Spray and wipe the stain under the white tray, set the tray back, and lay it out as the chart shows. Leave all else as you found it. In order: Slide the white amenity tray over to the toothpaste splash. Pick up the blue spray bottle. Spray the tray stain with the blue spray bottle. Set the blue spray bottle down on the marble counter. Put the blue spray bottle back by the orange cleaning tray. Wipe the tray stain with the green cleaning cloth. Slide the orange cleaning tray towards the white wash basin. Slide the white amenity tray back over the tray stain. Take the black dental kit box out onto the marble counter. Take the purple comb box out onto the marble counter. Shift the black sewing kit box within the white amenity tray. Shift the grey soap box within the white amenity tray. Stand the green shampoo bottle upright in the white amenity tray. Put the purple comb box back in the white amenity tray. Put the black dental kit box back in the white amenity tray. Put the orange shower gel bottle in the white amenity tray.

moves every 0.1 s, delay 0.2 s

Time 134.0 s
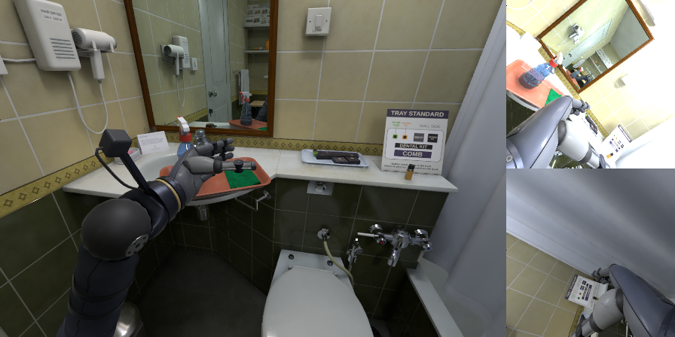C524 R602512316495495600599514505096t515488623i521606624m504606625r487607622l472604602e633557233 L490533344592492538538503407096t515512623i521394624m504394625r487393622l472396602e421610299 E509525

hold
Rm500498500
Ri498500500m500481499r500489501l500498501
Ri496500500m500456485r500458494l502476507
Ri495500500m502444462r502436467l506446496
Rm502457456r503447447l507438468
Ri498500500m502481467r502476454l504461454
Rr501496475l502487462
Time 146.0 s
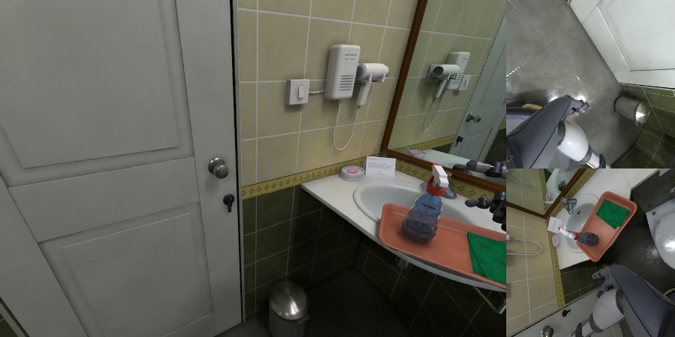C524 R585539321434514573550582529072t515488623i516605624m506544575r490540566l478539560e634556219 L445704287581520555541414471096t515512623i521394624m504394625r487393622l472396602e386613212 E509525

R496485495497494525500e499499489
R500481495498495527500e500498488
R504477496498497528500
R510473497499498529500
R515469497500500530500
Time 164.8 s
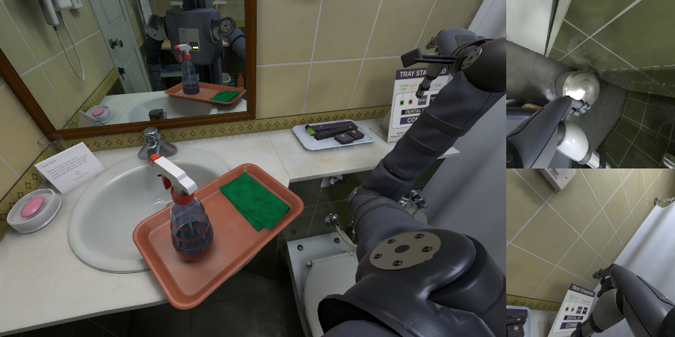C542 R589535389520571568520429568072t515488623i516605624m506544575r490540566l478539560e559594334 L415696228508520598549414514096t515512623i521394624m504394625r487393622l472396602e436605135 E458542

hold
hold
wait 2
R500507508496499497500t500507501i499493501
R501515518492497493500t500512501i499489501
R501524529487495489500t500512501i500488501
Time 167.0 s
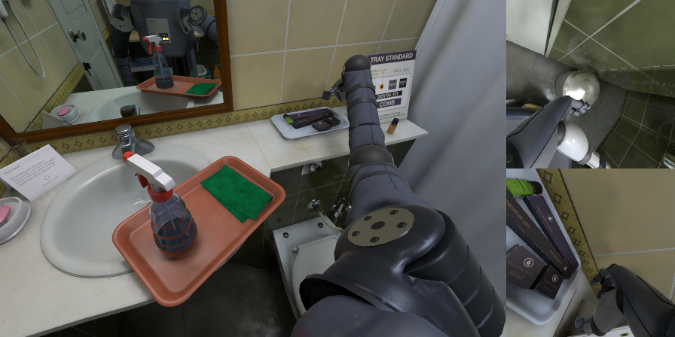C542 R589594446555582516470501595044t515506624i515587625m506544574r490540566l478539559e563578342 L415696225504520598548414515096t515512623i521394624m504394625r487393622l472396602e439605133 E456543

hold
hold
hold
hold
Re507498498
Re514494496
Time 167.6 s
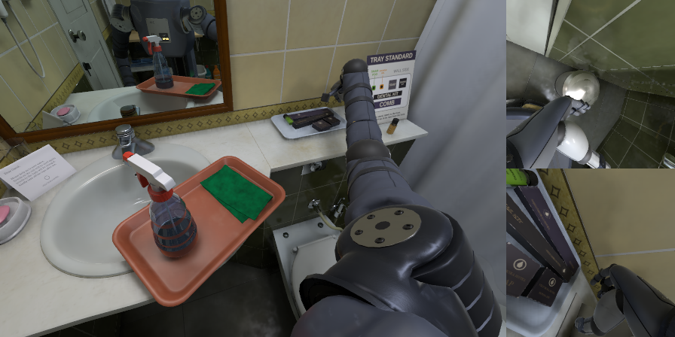C542 R590595448555582518469500595044t515506624i515587625m506544574r490540566l478539559e562577342 L415696225504520598548414515096t515512623i521394624m504394625r487393622l472396602e439605133 E456543

Re517491496
Re517489496
Re516489495
Re514488496
Re513487497
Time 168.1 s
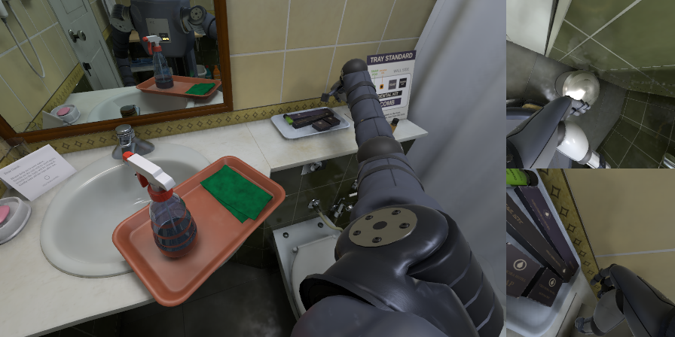C542 R590595448555582518470500595044t515506624i515587625m506544574r490540566l478539559e571572340 L415696225504520598548414515096t515512623i521394624m504394625r487393622l472396602e439605133 E456543

Re512486497
Re510487497
Re508488498
hold
hold
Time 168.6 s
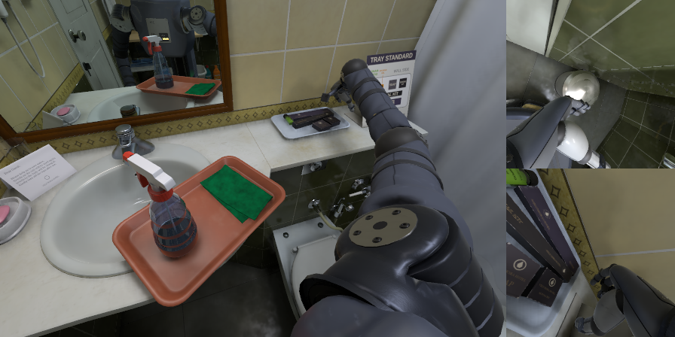C542 R590595448555582517470500595044t515506624i515587625m506544574r490540566l478539559e576565339 L415696225504520598548414515096t515512623i521394624m504394625r487393622l472396602e439605133 E456543

hold
R503511504
R507522507
R506526506
R502523503
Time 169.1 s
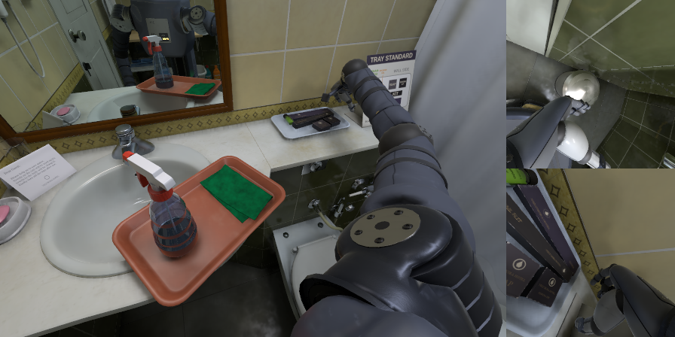C542 R591598449555582517470500595044t515506624i515587625m506544574r490540566l478539559e574566340 L415696225504520598548414515096t515512623i521394624m504394625r487393622l472396602e440605133 E456543

R495515499
R488508496
R479503493
R470501490
R462501487
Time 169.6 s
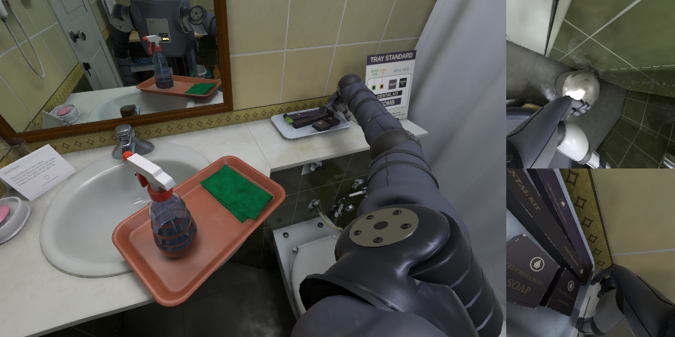C542 R588607449555582518470500595044t515506624i515587625m506544574r490540566l478539559e575569339 L415696225504520598548414515096t515512623i521394624m504394625r487393622l472396602e440605133 E456543

R458500486
R457500485
R456501485
R456501485
R456500486
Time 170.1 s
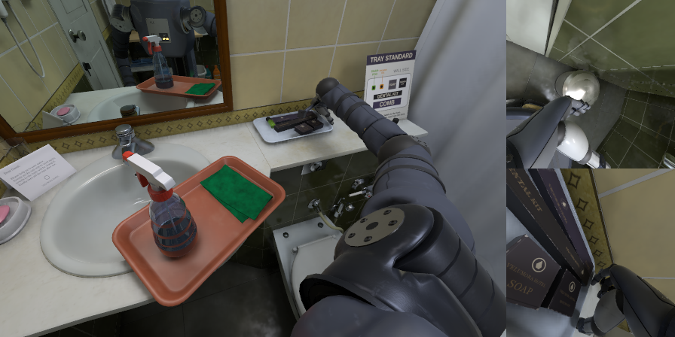C542 R567607442555582518469500595044t514506624i515587625m506544574r490540566l478539559e577571337 L415696225504520598548414515096t515512623i521394624m504394625r487393622l472396602e440605133 E456543

R456500486t502500500
R457500486
R457501486i500500501e484508505
R458501486
R464500488
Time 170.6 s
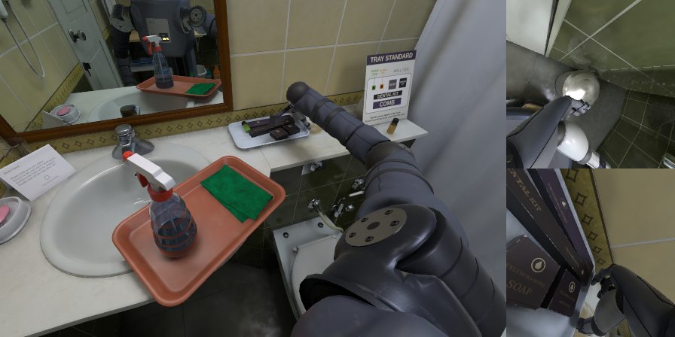C542 R543607435555582518469500595044t515506624i515587625m506544574r490540566l478539559e570577339 L415696225504520598548414515096t515512623i521394624m504394625r487393622l472396602e440605133 E456543

R472500491
R485500495t501508500i501496500
R495501498t501518499i502485499m500500497r500500497l501500498
Rt501527497i502475497
Rt501517498i502481497m500500497r500500497l501500497
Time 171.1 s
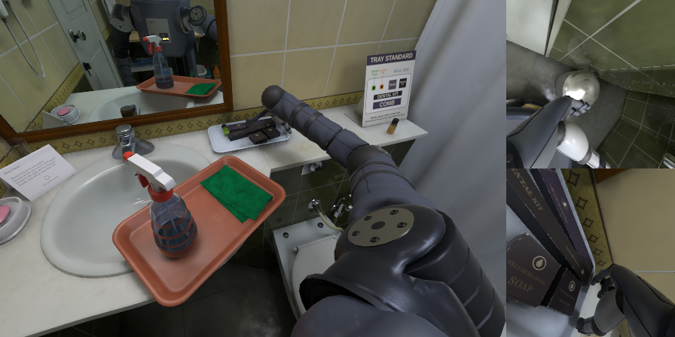C542 R529607430555582518470500595040t515509624i515586626m506544574r490540566l478539559e564580341 L415696225504520598548414515096t515512623i521394624m504394625r487393622l472396602e440605133 E456543

R501498500t500504500i500494499m500500498r500500498
R503487501t499489503i499509503m500500499r500500499l500500499
R506474500499498502500t499474504i498524504m500500502r500500502l500500502
R507465491496493506500t499467501i499532501m500499504r500501503
R507463480493488511500t500474499i500525498
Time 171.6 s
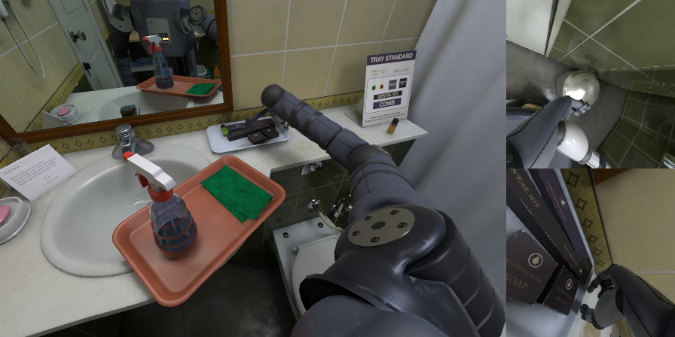C542 R529604430554582518469500595020t516523624i516572626m506544570r490540562l479539556e565578341 L415696225504520598548414515096t515512623i521394624m504394625r487393622l472396602e439605133 E456543

R505471474492486513500m500500502r500500502l500500502
R503481473491485514500t500495499i500504499l500500501
R501486473490485514500
R500486474491485514500e535461482
R498488477492487512500e523479486
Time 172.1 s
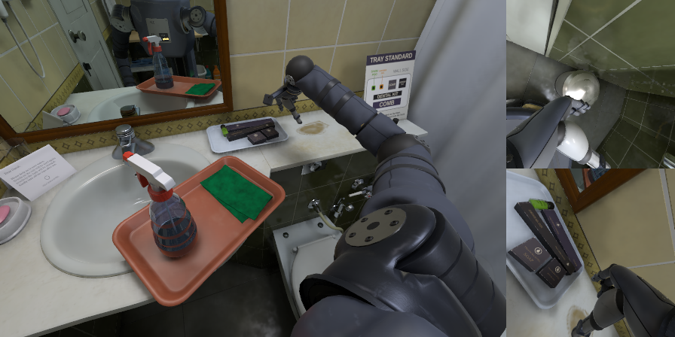C542 R531590419532593517447503585064t515492624i515599626m506543574r490540566l479539559e582566334 L415696225504520598548414515096t515512623i521394624m504394625r487393622l472396602e439605133 E456543

R499490481493490510500e509506491
R500494484494491509500e503520493
R501493485494491509500e501520494
R501492484494491509500e499518496
R501492483494491508500
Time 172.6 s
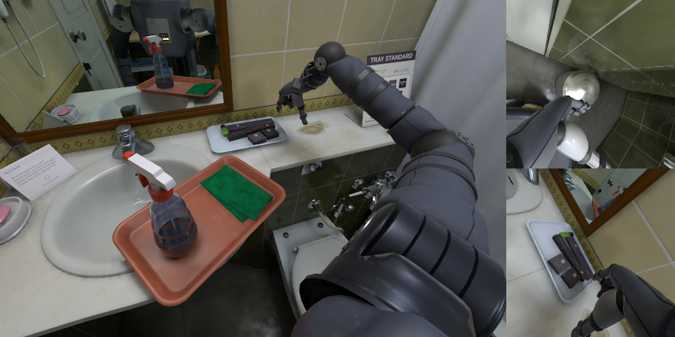C542 R529584407509599509430500571065t515492624i515602625m506544574r490540566l479539559e589566329 L415696225504520598548414515096t515512623i521394624m504394625r487393622l472396602e439605133 E456543

R498491478492489511500
R494486465486484517500
R487483455481481522500
R479484452478483523500
R471489454476488520500
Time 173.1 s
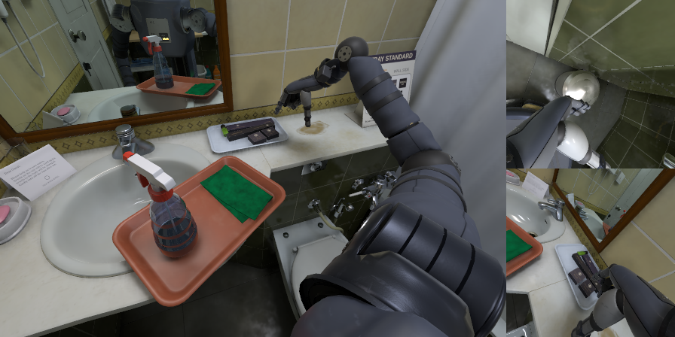C542 R526578392484598491416491554065t515492624i515602625m506544574r490540566l479539559e586577327 L415696225504520598548414515096t515512623i521394624m504394625r487393622l472396602e439605133 E456543

R464493457475493516500
R459496459474497514500e490520497
R456498461474498512500
R455500461474499511500
R455500461474500511500
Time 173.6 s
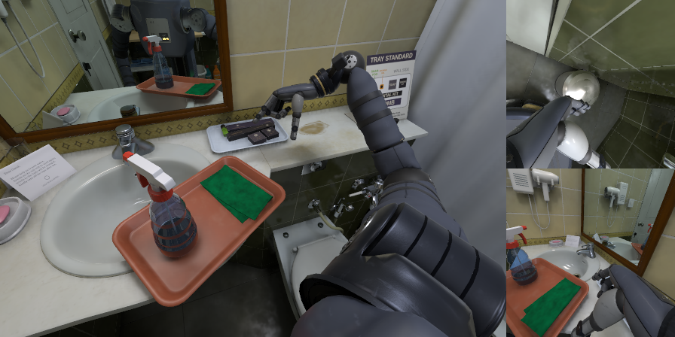C542 R507572367458574448413483546065t515492624i515602625m506544574r490540566l479539559e580588326 L415696225504520598548414515096t515512623i521394624m504394625r487393622l472396602e440605133 E456543

R455500461474500511500
R455500460474500511500
R455500460474500511500
R456501461475500511500
R461500465478500510500
